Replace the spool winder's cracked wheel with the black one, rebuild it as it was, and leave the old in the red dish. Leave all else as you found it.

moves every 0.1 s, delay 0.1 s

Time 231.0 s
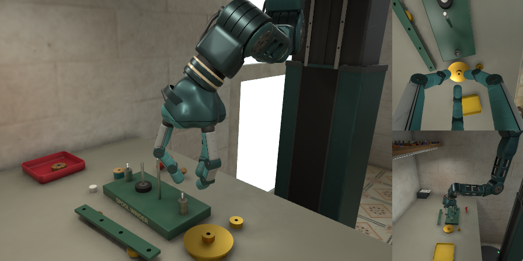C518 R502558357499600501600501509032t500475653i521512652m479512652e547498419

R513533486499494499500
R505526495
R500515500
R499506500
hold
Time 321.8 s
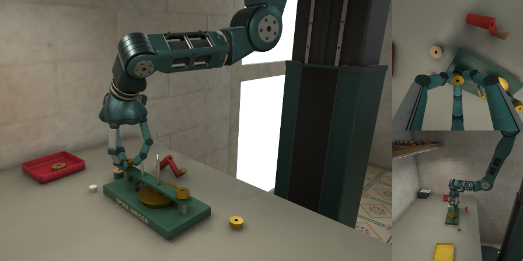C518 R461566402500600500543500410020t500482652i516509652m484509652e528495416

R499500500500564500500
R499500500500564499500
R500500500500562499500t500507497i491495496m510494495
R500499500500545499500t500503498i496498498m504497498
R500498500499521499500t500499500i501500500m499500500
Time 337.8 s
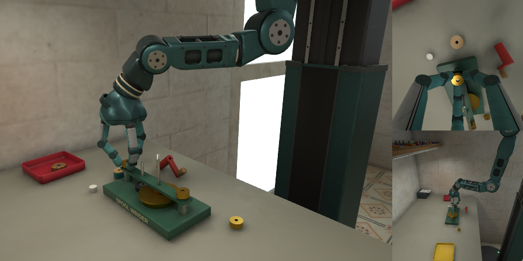C518 R461566402500600500598500478020t500482652i516509652m484509652e539498422

R500501500500555500500
R500501499500561500500
R500500499501563500500
R499500499501563500500
R499501499500563499500
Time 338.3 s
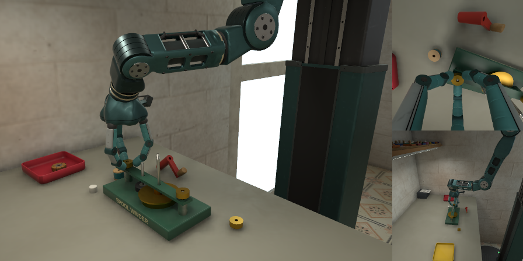C518 R461567402499600500528500404020t500482652i516509652m484509652e526494414

R499500500500563499500
R499500500500564499500
R499500500500553499500t500504498i495497497m506497497
R499499500500530500500t500501500i499500500m501500500
R499498500499498500500t500499500i501500500m499500500
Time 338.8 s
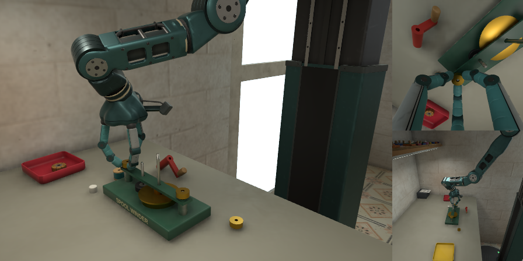C518 R461567402500600501450501414022t500482652i517510652m484509652e510487410

R500499499498466500500t500498500i501500500m499501500
R500500499499446500500t500498500i501501500m498501500
R501500500500438500500t500498500i502501500m497502500
R500500500500437500500t500498500i501501500
R500500500500436500500t500497500i501501500m498501500
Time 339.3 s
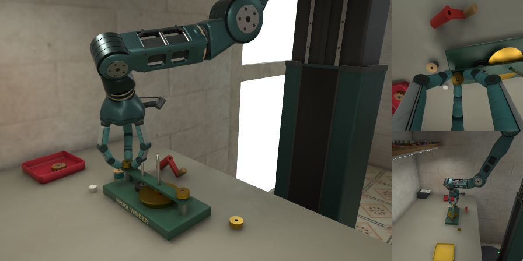C518 R461566402501600500542500409028t500478653i520511652m481511652e524494414

R500500500500437500500m498501500
R501500501499437501500i501501500
R501500501499440501500t500505500i496498500m504498500
R501500500499447501500m504498500
R500500500500453501500t500505500
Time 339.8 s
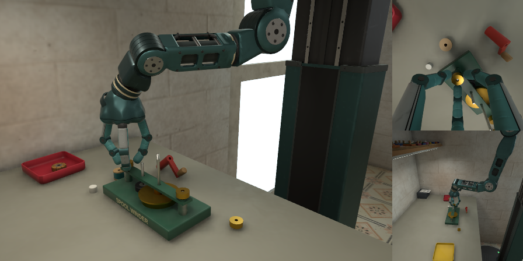C518 R461566402500600500599500490024t500480653i517510652m482510652e539498422

R499501500500465501500t500501500i496498500m504498500
R499502500t500502499i499499499m501499499
R500502500500506500500t500505498i495497497m506497497
R500502500500528499500t500508497i491495495m510494495
R500501500500541499500i491495496
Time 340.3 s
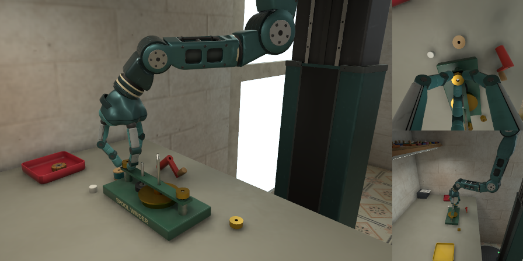C518 R461567402500600500599500488021t500482652i516509652m484509652e540498423

R500501500500551500500t500507497
R500501500500558500500t500508497i490494496
R500501500500562500500t500508496i490494495m510494495
R500501500500564500500
R500500500501564500500
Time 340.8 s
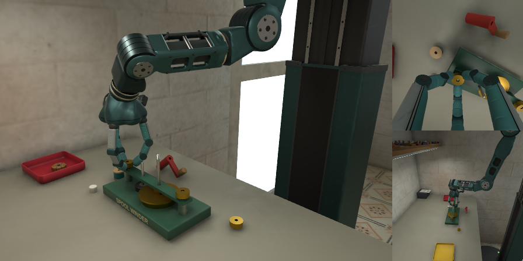C518 R461567402500600499550500414020t500482652i516509652m484509652e528495415

R500500500500564499500
R500500499500563499500
R500500500500561499500
R500500500500543499500
R500500500500520500500
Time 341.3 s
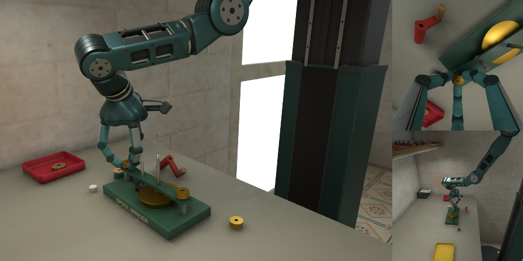C518 R461567402500600500450500413020t500482652i516509652m484509652e510487410

hold
R500500500500500500500t500507497i492495496m508495496
Rt500505498i493496497m506496497
Ri494497498m506497498
R500499500t500502499i497498499m502499499
R500498500500498500500t500500499i500500499m499500500
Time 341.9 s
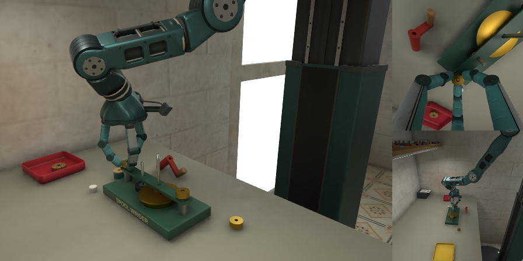C518 R461567402500600500449500414021t500482652i517510652m484509652e510487410

R500499499500480500500t500499500i501500500
R499499499500456500500t500498500i501501500m499501500
R500500500500441500500t500498500i502501500m498501500
R501500500500438501500t500498500i502501500
R501500500500437501500
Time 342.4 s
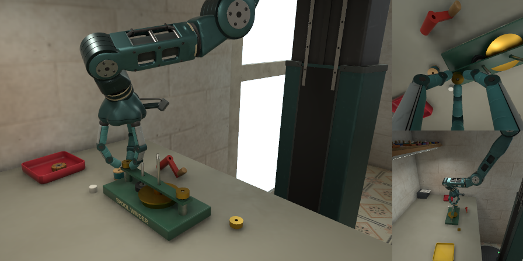C518 R461566402500600500508500400026t500479652i519511652m482511652e521493413

R501500500500437500500t500498500m498501500
R501500501500437500500t500498500i501501500
R501500501500437500500t500501500i499499500m501499500
R500500501500442501500t500504500i496498500m504498500
R499500500499449501500
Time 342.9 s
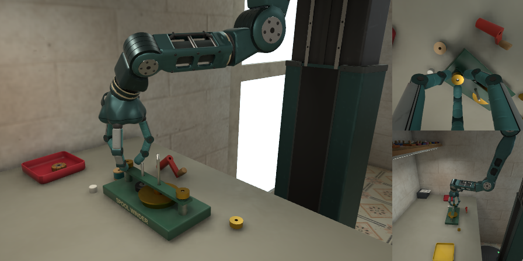C518 R461566402501600501596499472027t500479652i519511652m481511652e538498421

R499500500499457501500t500504500i496498500m504498500
R499501500500473501500t500499500i498499500m504498500
R500502501500491500500t500501499i498499499m501499499
R501502501500515500500t500504498i494496497m506497497
R501502501500534500500i493496497
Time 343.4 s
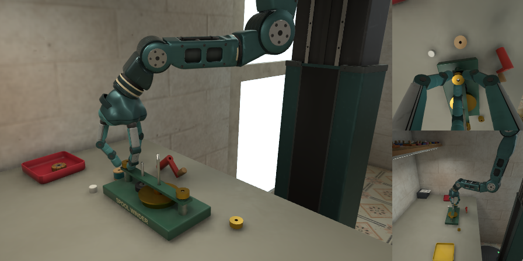C518 R461566402500600500600500510023t500480652i517510653m483510653e540498423

R500501500500546500500i494497497
R500501500500554499500t500505498i494497497m507496497
R500501499500560499500t500506498i493496497
R500500499500563500500t500507498i492495497m509495496
R500500499501563500500t500507497i491495496m510494495
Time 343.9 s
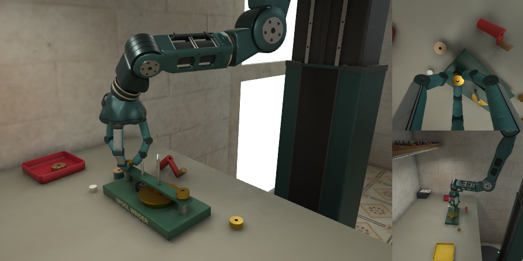C518 R461567402500600499570499428021t500481652i516509652m484509652e530496417

R499500499501563500500t500508497i490494495
R499500499500564499500
R499500499499564499500m510494495
R499500500500556499500
R499500500500534499500
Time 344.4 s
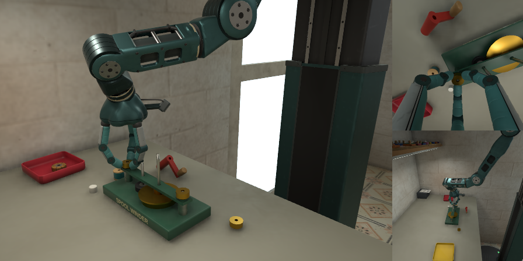C518 R461567402500600500459500409020t500482652i516509652m484509652e511488410

hold
hold
R499499500t500507497i491495496m509494496
R499499500499496501500t500503499i496498498m504497498
R499499499499476501500t500499500i501500500m499500500
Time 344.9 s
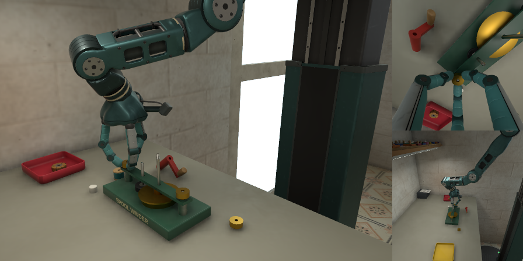C518 R461567402500600500451500413021t500482652i516509652m484509652e510487410

R499499499500453500500
R500499499500439500500t500499500i501501500m498501500
R501500500500436500500t500498500i501501500m498501500
R501500501500436500500t500497499i502501499m497502500
R501500501500437500500
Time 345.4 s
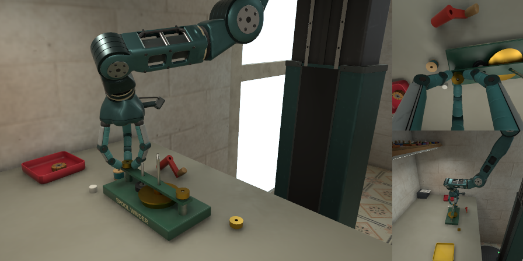C518 R461566402501600500545500411027t500478652i519511653m482511652e526494415

R501501500500437501500t500498500i502501500
R501501500499438501500t500502501i498499501m502499501
R500500500499444501500t500507501i497498501m503498501
R500500501500451501500t500504500i496498500m504498500
R500500501500460501500t500505500i495497500m505497500
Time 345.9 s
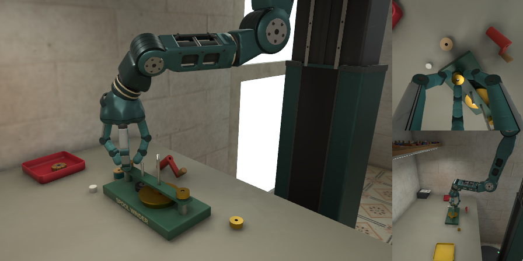C518 R461566402500600500600500491024t500481653i518510653m482510653e539498423

R500501500500476500500t500504498i494496497m506497497
R500502500500496500500t500511495i486492493m513492493
R500502500500520499500t500517491i479488487m521488487
R500501500500538500500t500517491i479488486m521488486
R500501499500548500500i480488487m521488487
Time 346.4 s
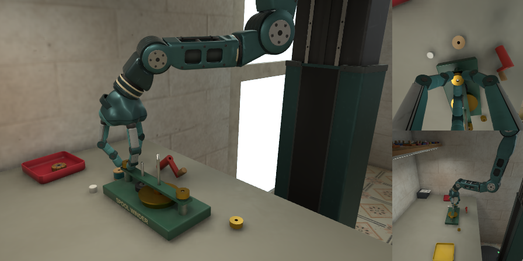C518 R461567402501600500599500486019t500483652i515509652m484509652e539498422

R500501499500553500500
R500500499500556500500
R500500499501557500500
R499500499501557500500
R499500499501557500500
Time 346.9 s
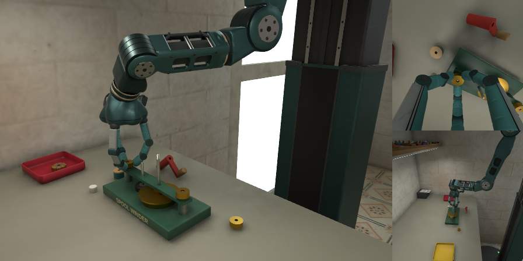C518 R461567402500600500546500411019t500483652i516509652m484509652e527495415

R499500499500557499500
R499500500500556499500
R500500501501540499500i481489489m518489489
hold
Ri479487488m517489489
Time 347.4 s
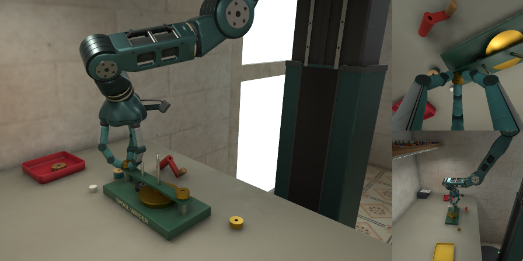C518 R461567402500600501474500403019t500483652i516509652m486508651e514489410

R501500499500501500500
R501500499
hold
hold
R501500499499515500500i479486487m517489490
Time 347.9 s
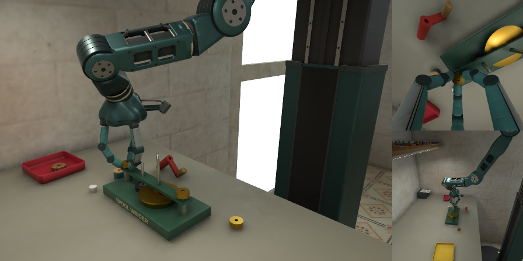C518 R461567402500600501473500404019t500483652i517510652m486508651e513489410

R501500499499527500500i479486487
R501500499500523499500i479486487
Ri479486487
Ri479486487m518489489
Ri480487487m519488488
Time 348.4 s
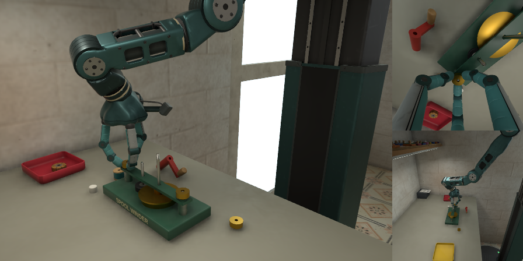C518 R461567402501600500449501414019t500483652i515509652m484509652e509487410

Ri481487488m520488488
Ri481487488
Ri481487488m520488488
Ri481487488m520487488
Rt500512494i485490491m516490491
Rt500504499i495496498m506497498
Rt500499500i501500500m499500500
Rt500499500i501501500
Rt500498500i501501500m499501500
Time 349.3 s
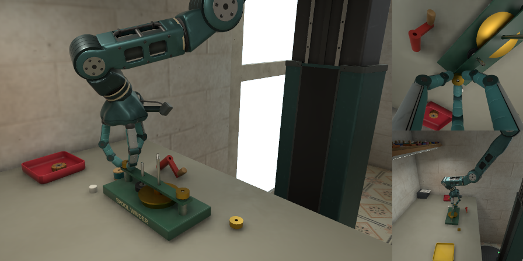C518 R461567402500600500449500414023t500481652i517510652m483510652e509486410

Ri501501500m498501500
Rt500496499i503502499m496502499
Ri503502499m497502500
hold
R500499500500499500500t500499500i502501500
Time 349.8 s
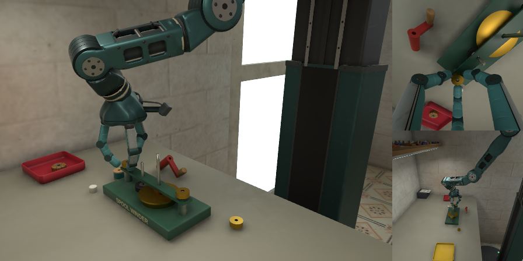C518 R461567402500600500449500414031t500477651i520512652m479512652e509486410

R500497500500492500500t500499501i501501501
R500496500500485500500t500499501
R501495500500482500500
R501494500500481500500
R501494500500481500500
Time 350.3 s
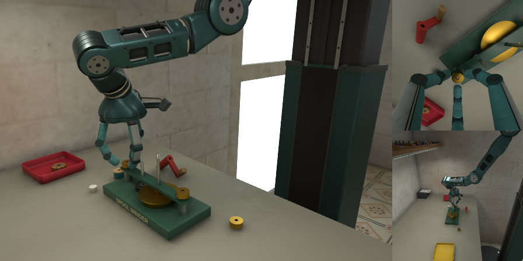C518 R461564402500600500474500403032t500476652i521512652m479512652e514489410

R500494500500481501500
R500494500500481500500
R500494500500481500500
R500494500500481500500
R501493500500482500500t500499500i501500500m499501500
